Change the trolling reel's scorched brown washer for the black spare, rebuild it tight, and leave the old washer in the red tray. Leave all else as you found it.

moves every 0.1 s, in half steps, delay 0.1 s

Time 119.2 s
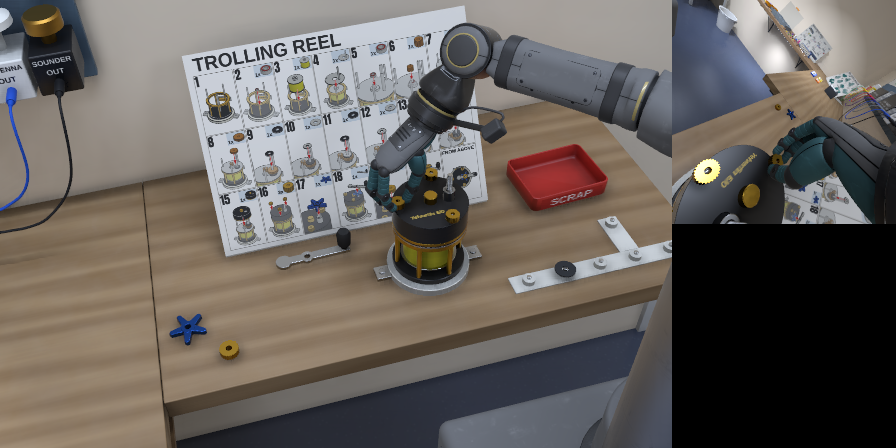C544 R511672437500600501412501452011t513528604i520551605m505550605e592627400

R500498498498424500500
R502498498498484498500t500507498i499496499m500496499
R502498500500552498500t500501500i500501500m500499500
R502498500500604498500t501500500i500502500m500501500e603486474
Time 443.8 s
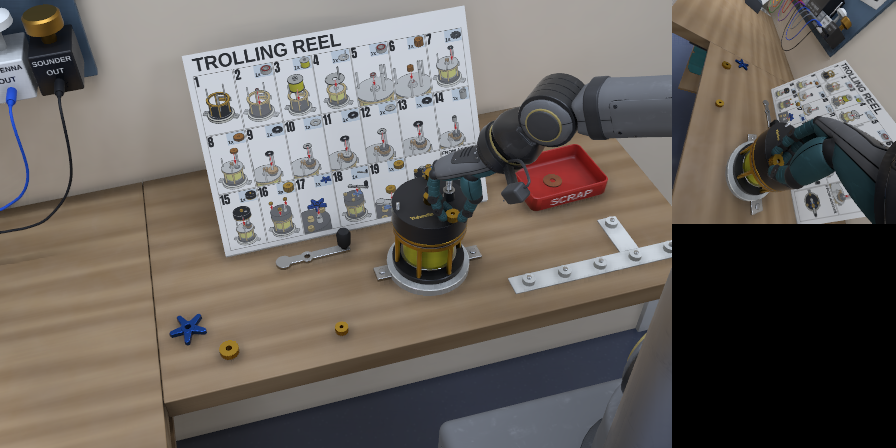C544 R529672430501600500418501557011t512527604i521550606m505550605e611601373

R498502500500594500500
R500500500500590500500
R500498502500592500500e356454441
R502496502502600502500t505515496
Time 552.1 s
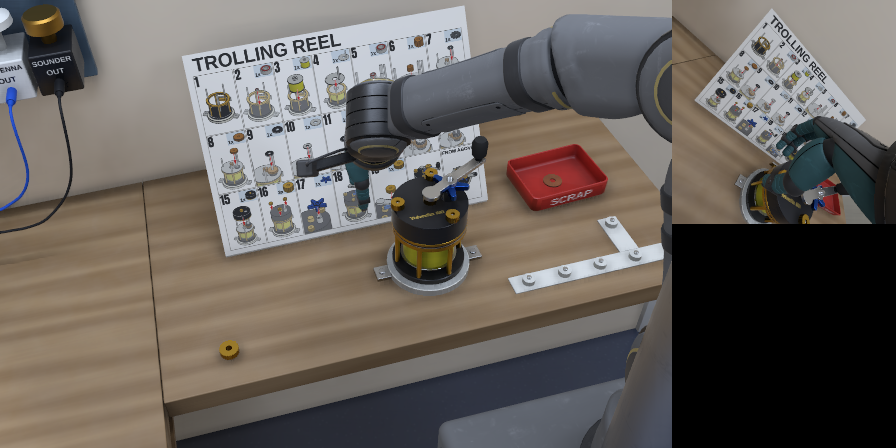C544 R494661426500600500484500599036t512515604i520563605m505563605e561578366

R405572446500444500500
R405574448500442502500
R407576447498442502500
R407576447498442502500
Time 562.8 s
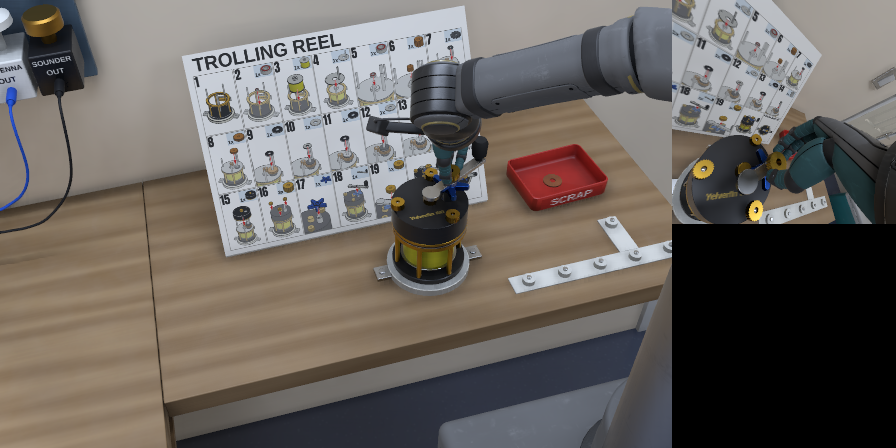C544 R529664441499600500550501587019t511522604i520553605m505554605e581585377

R500502500498642498500
R500502500498642498500t504516496m500496499
R502502500497638496500e415556543
R500502498497602496500e431536523
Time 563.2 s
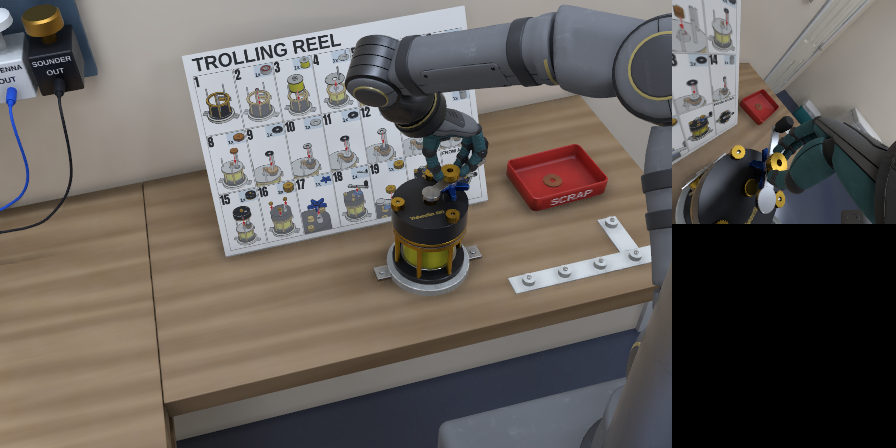C544 R529664441499600501598501522019t510522604i520553605m505555605e567593388

R500500498498554498500t505513497i499495498
R500500498498480500500t502505499i500498499m500498499
R500500500498420500500t500499500i500499500m500500499
R500500500498378500500t499498500i500501500m500501500
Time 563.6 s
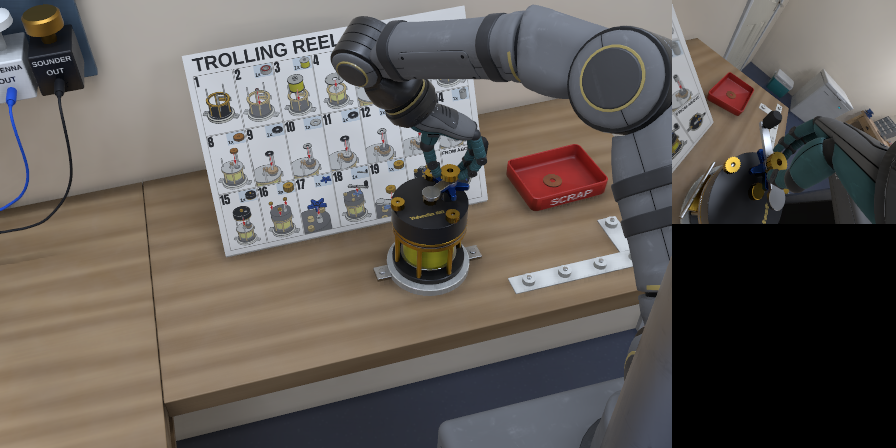C544 R529664441500600501600500506021t510522604i520554605m505556605e560595389

R500500500498362500500t499498500i500501500m500502500
R502500498500358500500t499498500i500503500m500502500e560430416
R501500496500358500500t500496500i500504500m500504500
R501500496500358500500
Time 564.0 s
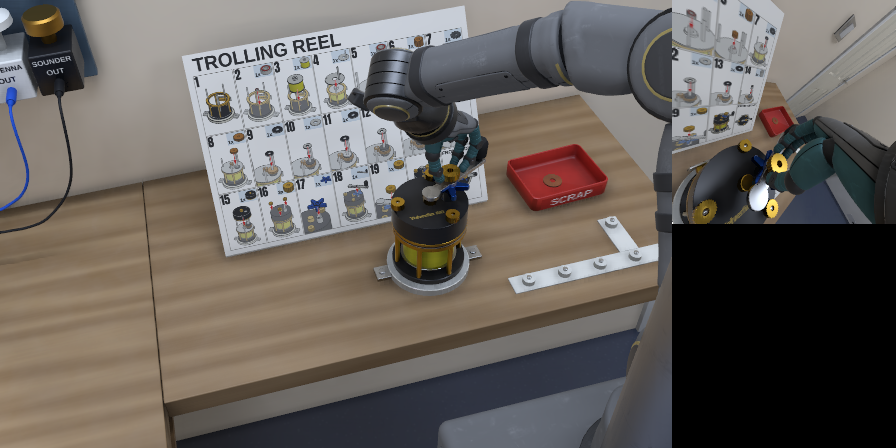C544 R529664441499600500565500576027t510519604i520557605m505558605e570583375

R502500498500358498500e552460417
R502502498498358500500t501500500i500503500
R500502498498358500500t502501500e601512485
R500500500498362502500
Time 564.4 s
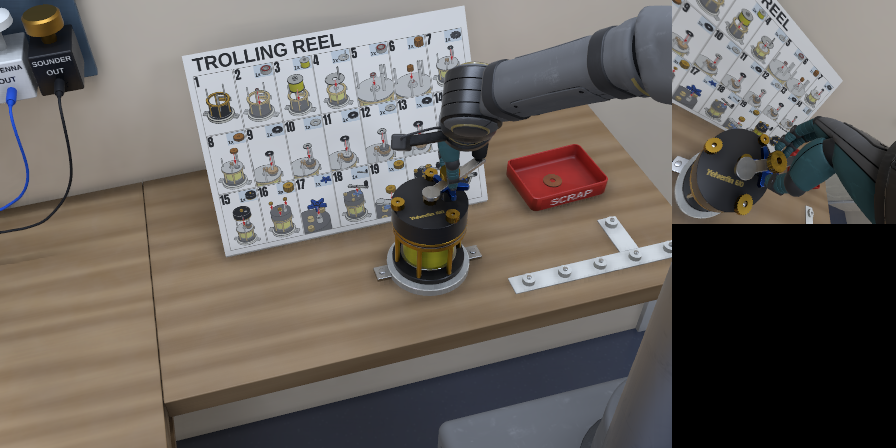C544 R529664440501600498487502599031t511517604i520560605m505561605e580578365

R501494504503366504500
R503490508503366506500t501500500
R503492508501364506500
R503496506499360504500e581698595
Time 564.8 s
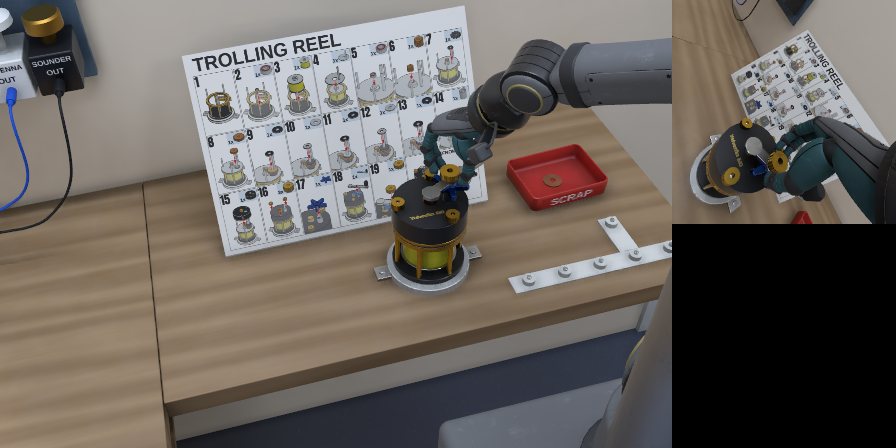C544 R529664441502600500427501568031t512518604i520561605m505561605e601591372

R500500502496358503500
R500502500496356503500
R498502498496356503500t501501500i500499500m500499500e426590588
R500502498496356501500t501506500i500494500m500493500
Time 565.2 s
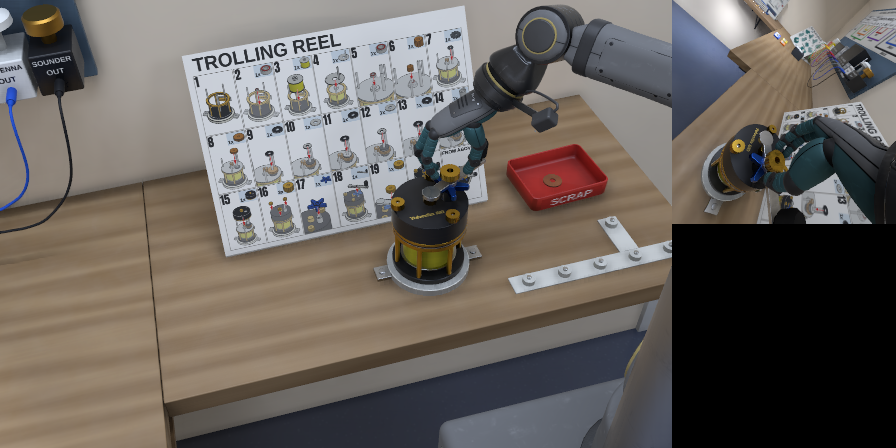C544 R529663441501600501401501483031t512518604i520561605m505561605e607623391

R498502498498358500500t500511500i500489500m500489500
R500502498498390500500t500504500i499499500m500498500
R500500498498434500500t500506498i499498499m500498498
Rt501512496i499496498m500497497
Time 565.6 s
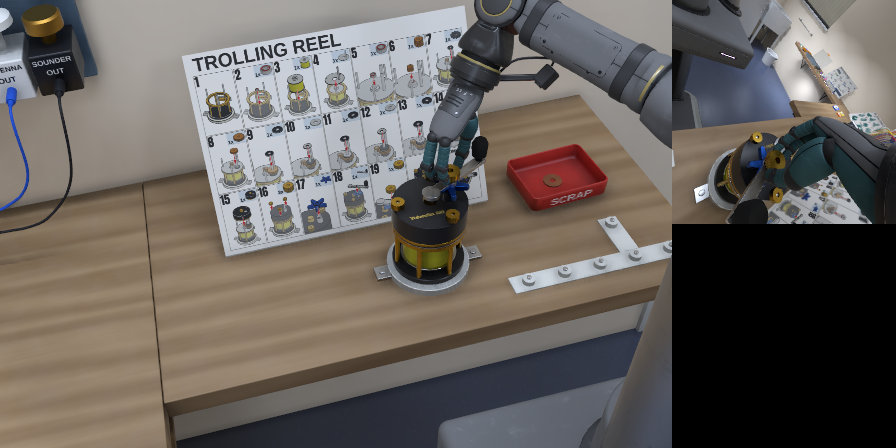C544 R528664441499600501434500425022t513522605i520557605m505556605e590627401

Ri499494498
Rt501513496i499492498m500494498
hold
R502498498500514498500e514506496
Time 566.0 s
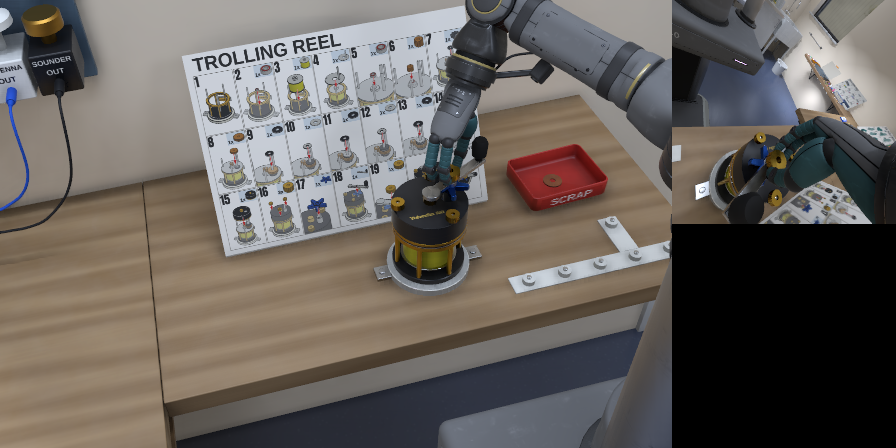C544 R528664441499600500436500423020t513524604i520556605m505555604e589627401

R502498500500552498500
R502498500500592500500
R502498500500620502500e606482441
R502498498500630502500
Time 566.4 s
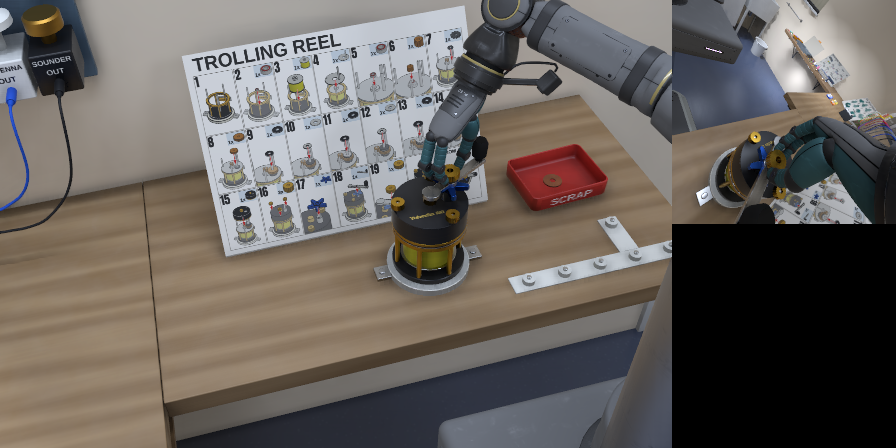C544 R529664441501600501410501456019t512524604i520556605m506555605e600626396

R500498498498632502500
R500498500498632502500e561416420
R500498500500632502500
R500498500500632502500
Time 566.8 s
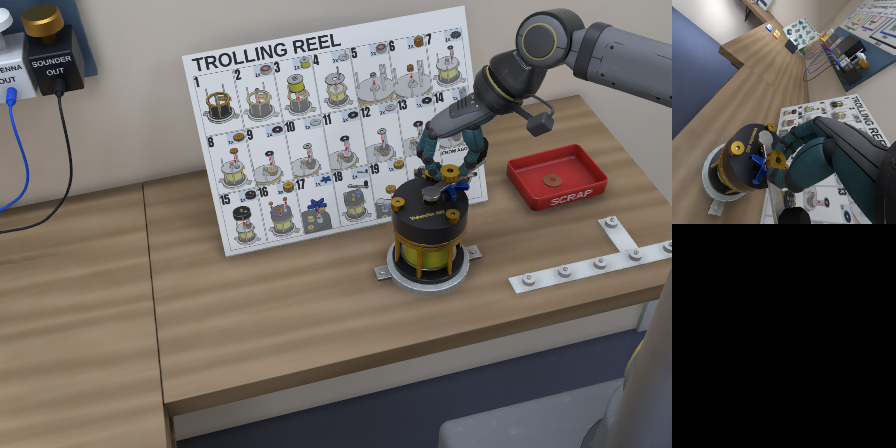C544 R529664441501600500405501531019t512524604i520556605m506555604e611614383

R498500498500630502500e426326412
R498500498500626502500
R498502498500620502500
R498500500500618502500t504514497i499494499e334392432
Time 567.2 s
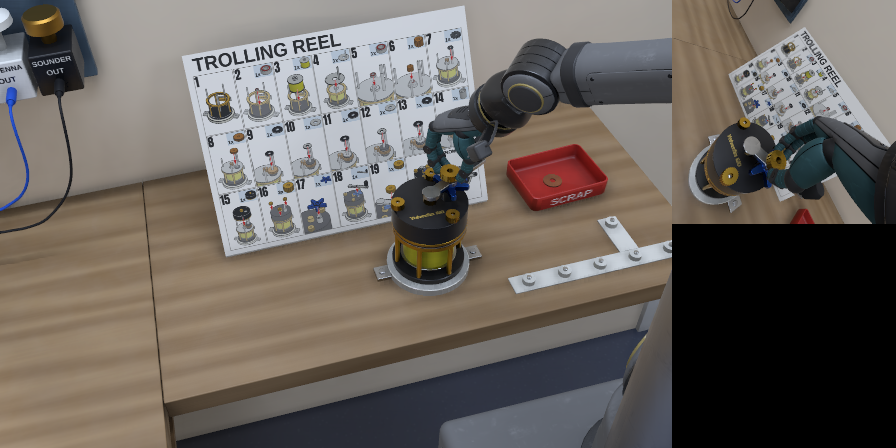C544 R529664441501600499450501587019t511524604i520555605m506555604e594585369

R500498500502620502500
R498496502502624502500e400478497
R498496502502628500500
R499498504502630500500
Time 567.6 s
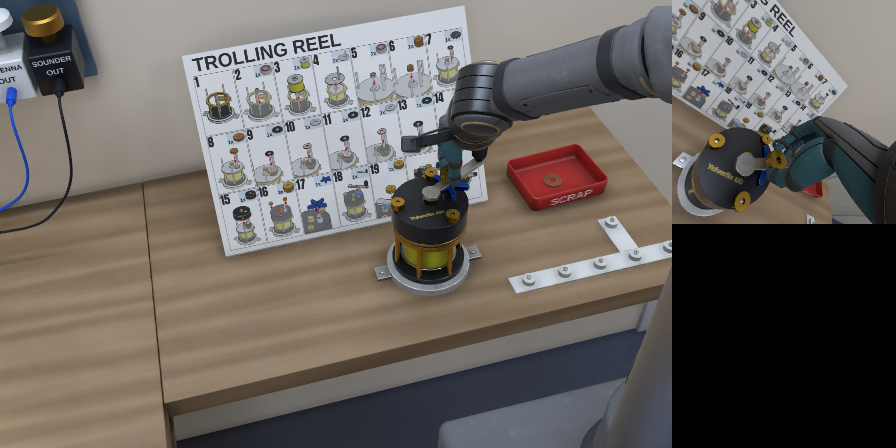C544 R529664441499600499509501600019t511524604i520556605m506555604e577578364

R498500502502632498500
R498500502500634498500e449554591
R498500502498634498500t505515495m499496499
R500500502498634498500
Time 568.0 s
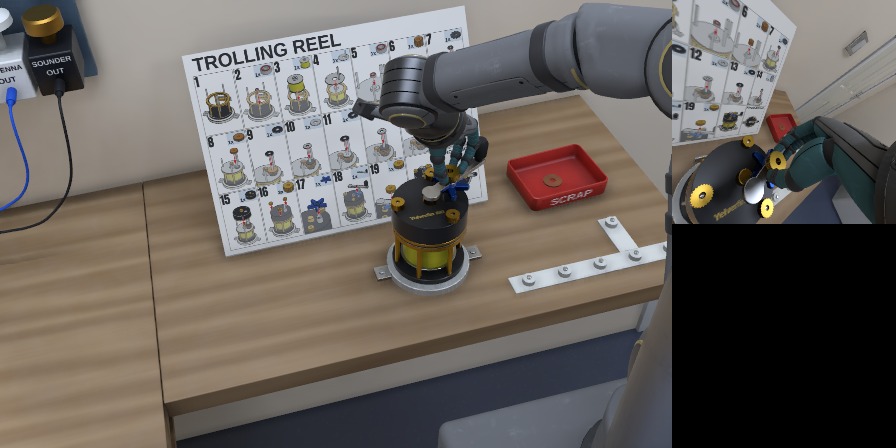C544 R529664441498600500581501558020t511523604i520555605m505555605e567585379

R500500502497632496500e444574573
R500502502497620496500
R500502502498582498500e461546534
R502500500498530498500t503509498i500496499m500497499
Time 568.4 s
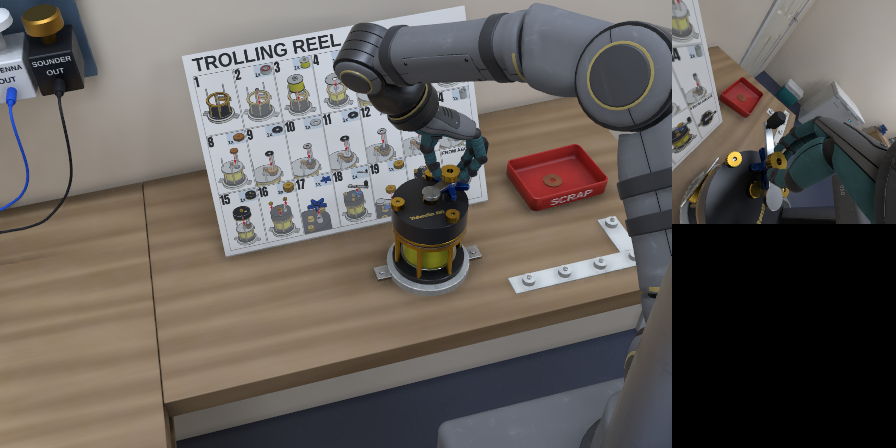C544 R528664441500600501600501493019t512524604i520555605m504555605e558596389

R502500500498460500500t501502500i500499500m500499500
R502500500498406498500t500499500i500501500m500501500
R502500500498372498500t500498500i500502500
R502500500500360498500t499498500i500503500m500502500e553430423
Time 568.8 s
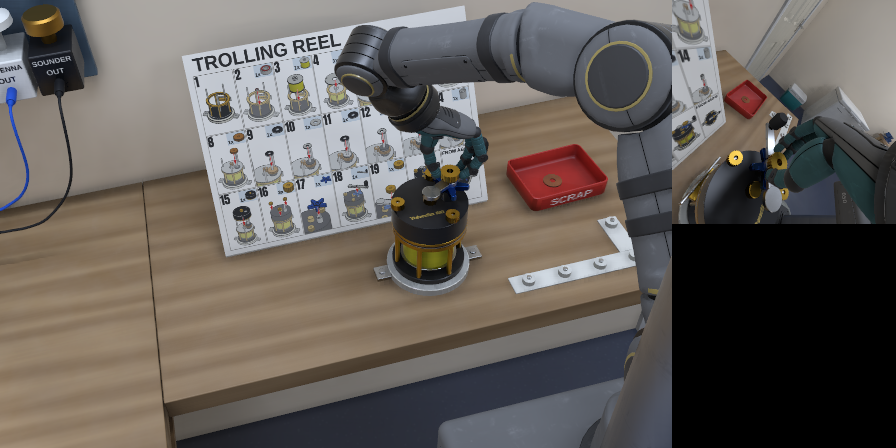C544 R528664441500600501595500530023t512521604i520556605m504557605e561589383

R502500498500358500500t499498500i500503500m500502500
R502500498500356500500t499497500i500504500m500503500
R501502496498356498500
R499502496498356498500e540464419
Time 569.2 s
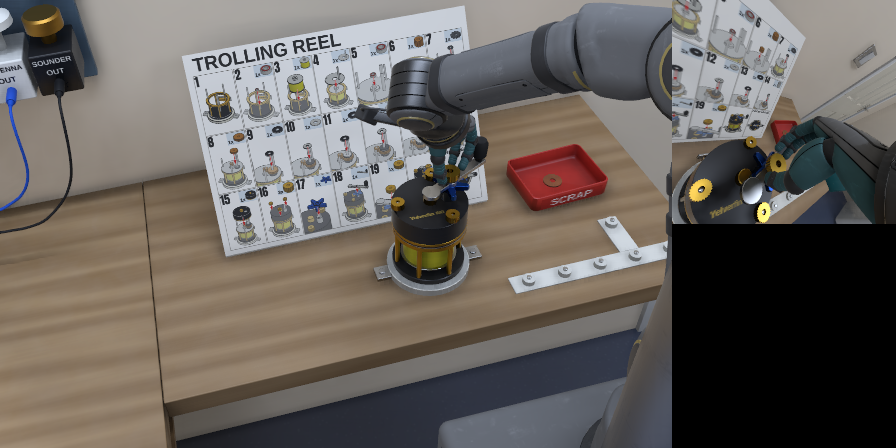C544 R529664441499600500551500586029t511518604i520560605m504559605e568581372

R499504496498356500500t500499500m500501500
R500504500498358502500t501500500m501501500e598512495
R501498504500362502500
R503492508503368504500e685598571
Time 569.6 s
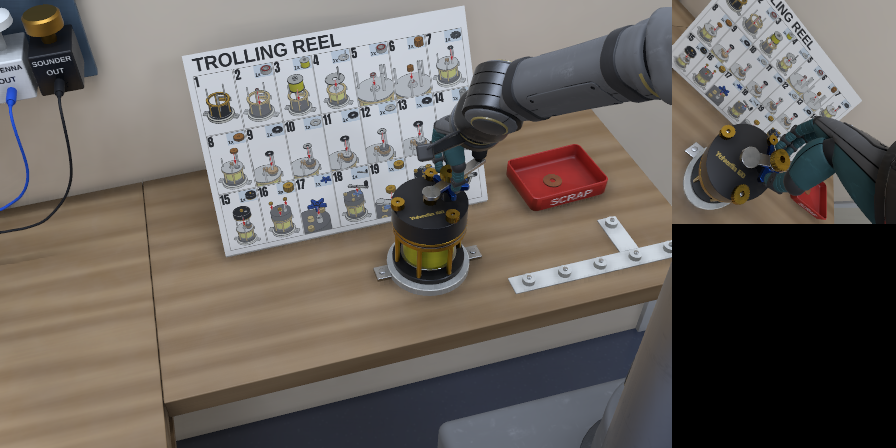C544 R528665440502600498462503592031t512518604i520561605m505561605e582579365

R503488508503368506500t501500500e681640586
R503490506501366506500
R501496504499362504500
R500500502499358504500
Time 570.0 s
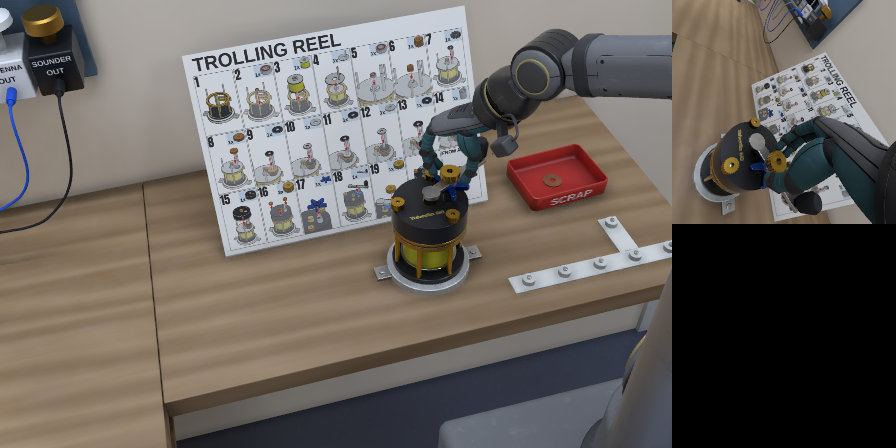C544 R529664441502600500408501540031t513518604i520561605m505561605e608603379

R500502500498358502500
R500502500498356502500t500502500i500497500m500497500
R500500500496356501500t500508500i500492500m500492500e400568586
R500500498496360501500t500505500i500495500m500496500
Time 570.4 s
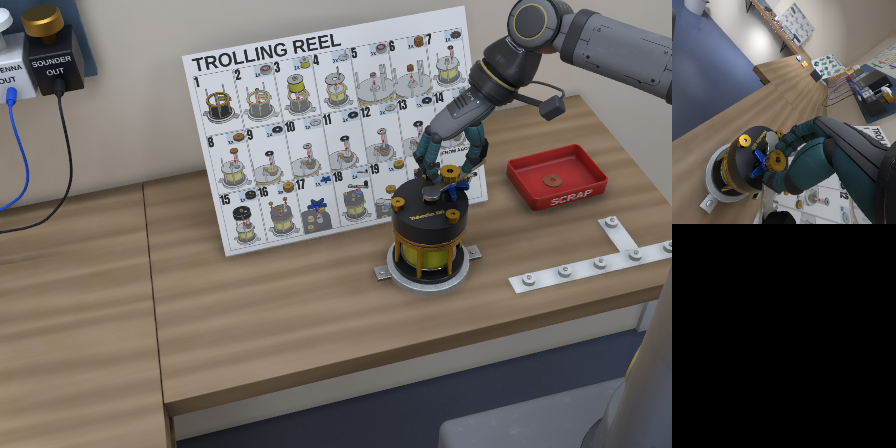C544 R529664441500600502409501459026t513520604i520559606m505558605e601621394

R498500498496398501500t500506499i500497499m500498499
R500500498498444500500t501508498i499496499m500497498
R502500498498480500500t501513496i499494498m500495497
hold
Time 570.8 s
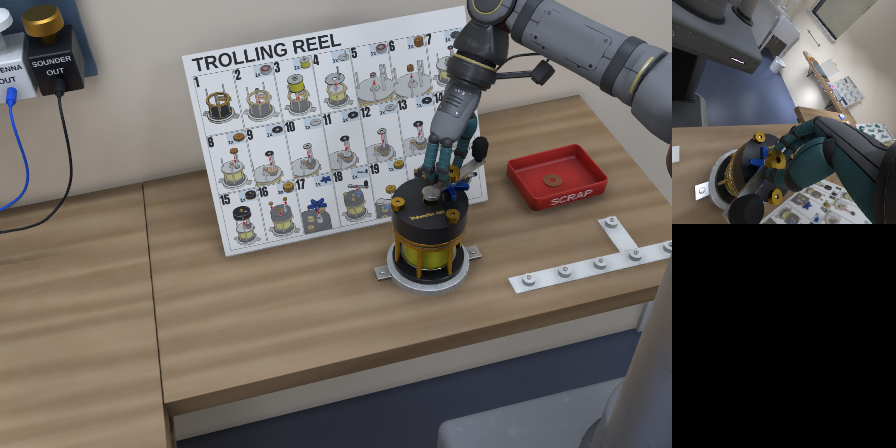C544 R528664441499600500435500424021t513523604i520557605m505556605e590624400

Rt501513496i499492498m500494498
hold
R502498498500520498500
R502498498500564498500e561494475
R502498500500604500500
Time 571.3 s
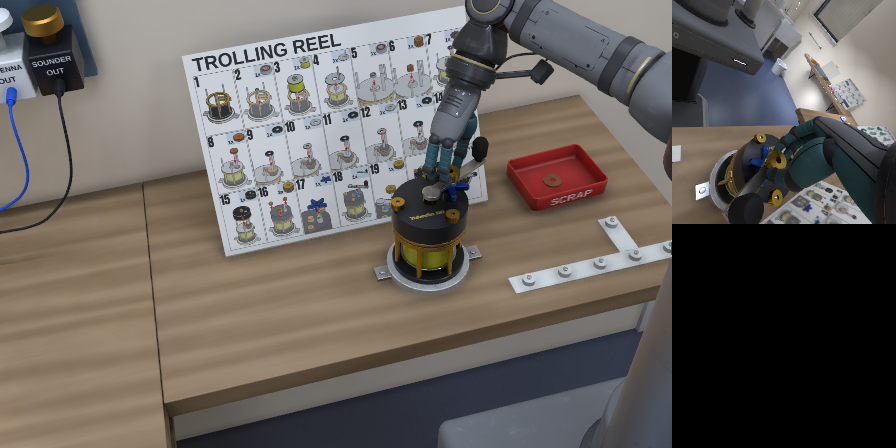C544 R528664441500600500432500427019t512524604i520556605m505555604e592624399

R502498500500630502500
R502498500500638502500
R500498498498640502500
R500498498498640502500e530384406
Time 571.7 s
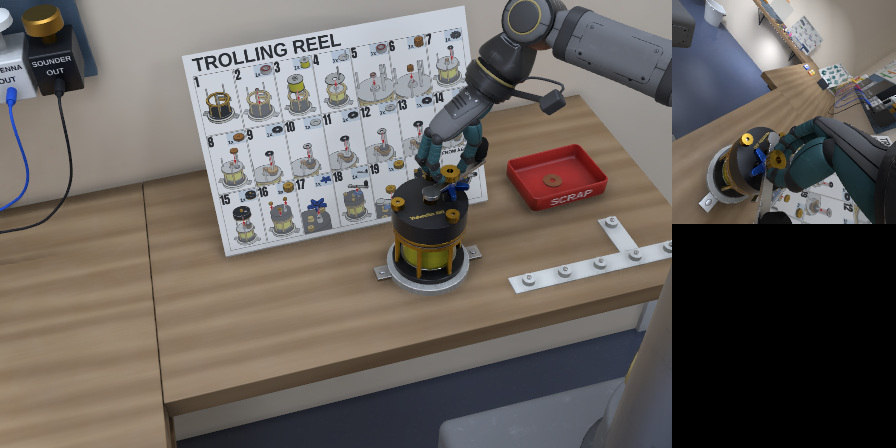C544 R529664441501600501402501480019t512524604i520556605m506555604e605619391

R500498498501640504500
R498500498501634504500
R498502498500622502500
R498502498500612502500
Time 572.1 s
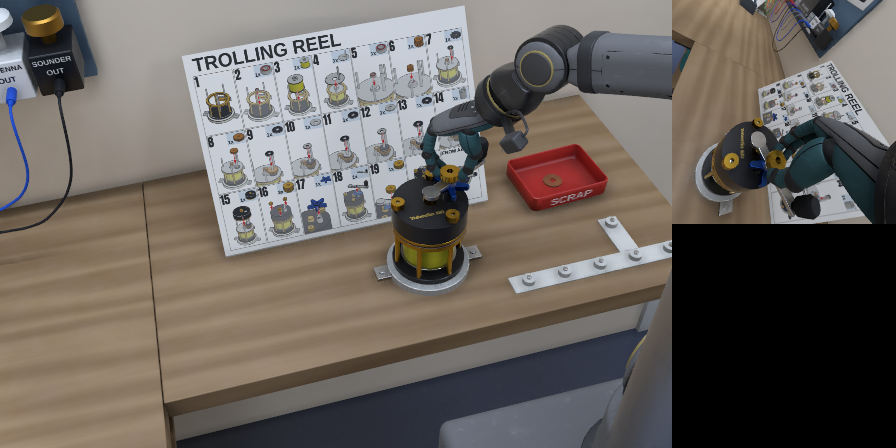C544 R529664441501600500423501564019t511523604i520556605m505555604e599589371

R500502500500602500500t504514496m500495499
R500500500500600500500e351440439
R500498500500604500500
R498496502502612500500
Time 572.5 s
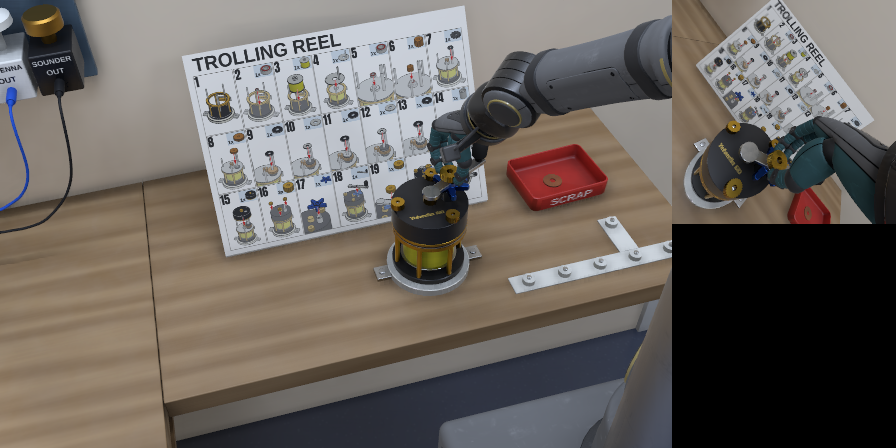C544 R529664441500600498473501596019t511524604i520556605m506555605e573576361

R498498502502624500500
R498498502504632497500e468528568
R499498504502638498500t505514496
R499498504502640498500
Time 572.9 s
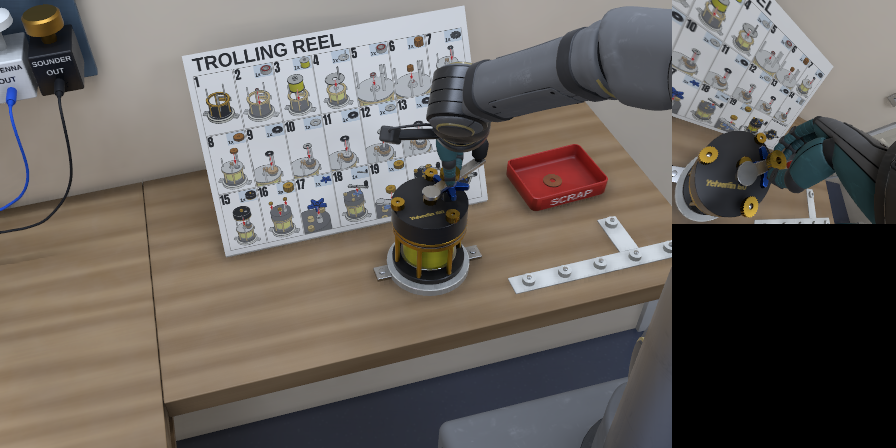C544 R529664441499600499534501594019t511524604i520556605m506555605e567577365

R500500502500640498500
R500500502498640498500
R500500502498640498500e450578582
R500500500497620496500
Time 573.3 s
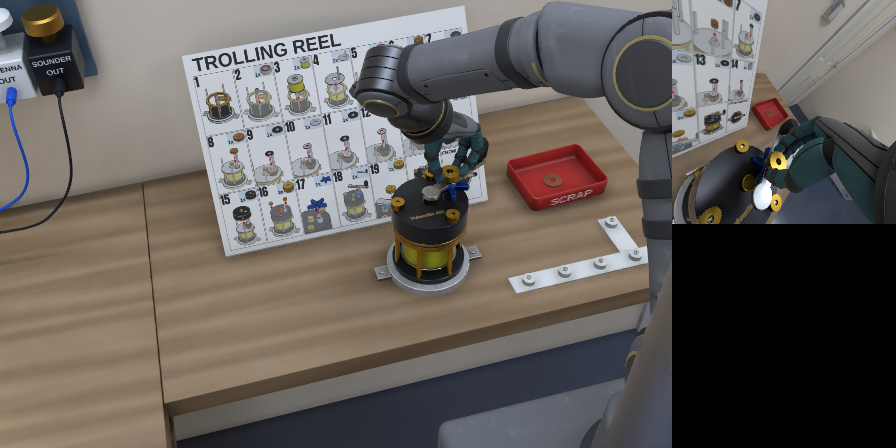C544 R529664441498600501595501531020t512523604i520555605m506555605e558589383

R500502500497578496500
R502500500498516498500t503508498i500497499m499496499
R502500500498448500500t500501500i500499500m500499500
R502500502498396500500t500499500i500501500m500501500
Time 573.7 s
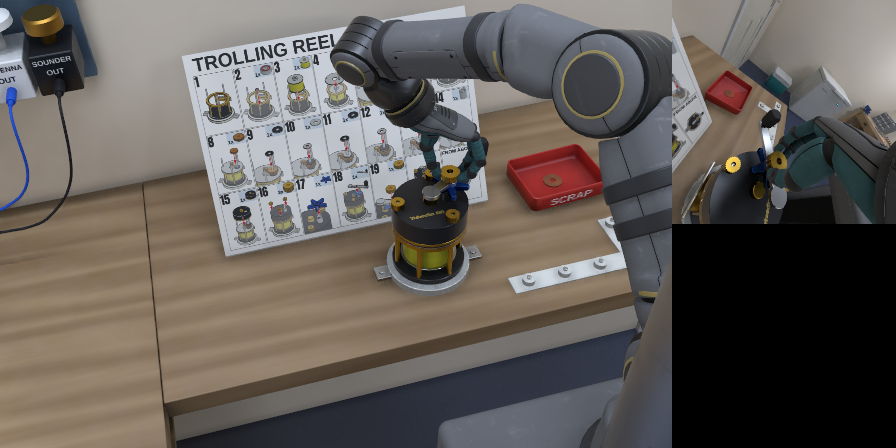C544 R528664441499600501600501493020t512523604i520556605m505556606e556593386

R502500502500368498500t500498500i500501500m501502500e546434432
R502500500500360498500t500498500i500502500m500502500
R502500498500358498500t499498500i500503500m500503500
R501500496500356498500t499497500i500503500m500503500
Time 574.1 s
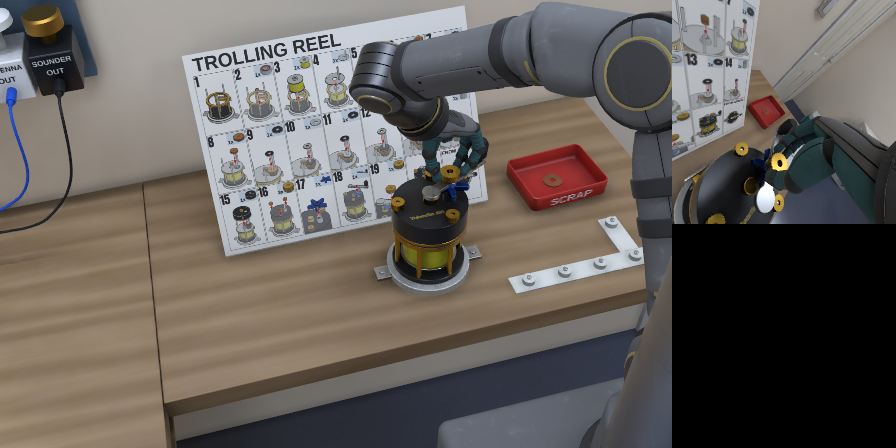C544 R528664442499600501585500553024t512520604i520557605m506558606e562585378

R502500498500356500500
R502500498498360500500
R502502498498368500500i500501500m500501500e544482455
R500502500500374500500t501500500i500501500
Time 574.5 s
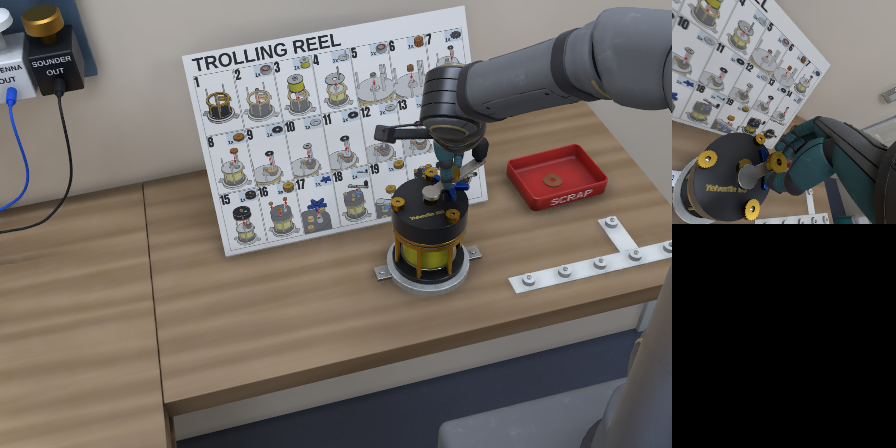C544 R528664441500600499509501600030t512518604i520559605m506560606e570576361

R501502504500374502500i500501500
R501496506503370504500i500501500e677576572
R501490508503366506500e696624590
R503486508503364506500e670660596
